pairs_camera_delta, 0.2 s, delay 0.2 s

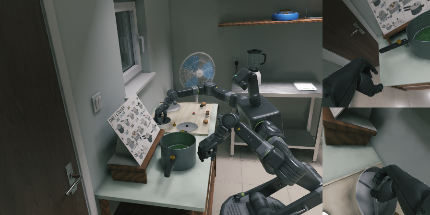R 2 108 1977, 7 92 38, -95 18 -26, 21, tips 15 29 124, 23 65 125, 6 65 125, -10 40 66, -21 39 60. L 218 243 1234, 7 92 38, 99 -10 7, 19, tips 15 -23 125, 15 -70 125, 6 -43 75, -10 -40 66, -22 -39 60. Base. Camera 911, -7 -92 -38

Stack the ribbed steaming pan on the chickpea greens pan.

R: position x=+1 y=+10 z=+3 grip=+1 thumb thumb_x=+0 thumb_y=+0 thumb_z=+0 index index_x=+0 index_y=+0 index_z=+0 middle middle_x=+0 middle_y=+0 middle_z=+0 ring ring_x=+0 ring_y=+0 ring_z=+0 little little_x=+0 little_y=+0 little_z=+0 | L: position x=+0 y=+0 z=+0 grip=+1 thumb thumb_x=+0 thumb_y=+0 thumb_z=+0 index index_x=+0 index_y=+0 index_z=+1 middle middle_x=+0 middle_y=+0 middle_z=+0 ring ring_x=+0 ring_y=+0 ring_z=+1 little little_x=+0 little_y=-1 little_z=+0 | base forward=+0 left=+0 turn_left=+0.0
